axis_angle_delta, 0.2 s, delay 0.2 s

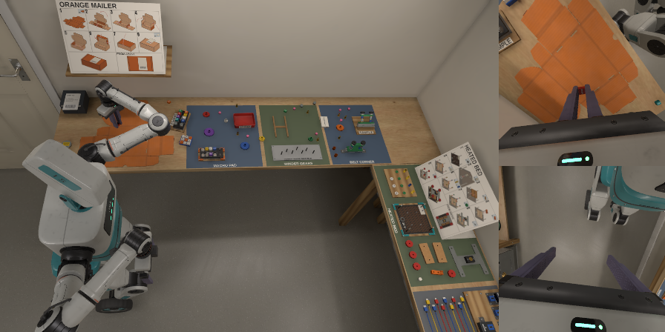R 303 -217 1064, 0 0 -100, 0 100 0, 128. L 89 544 932, 0 0 -100, -58 -82 0, 17. Base. Camera 511 -583 2394, 13 50 -86, 99 -10 10

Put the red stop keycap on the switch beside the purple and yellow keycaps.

right position: 0.0 0.0 0.0; rotation: 0.89 0.46 0.00 0.1
left position: 11.3 -2.8 0.0; rotation: 0.00 -0.01 -1.00 36.5; gripper: 0.0
base: 0.0 0.0 0.0
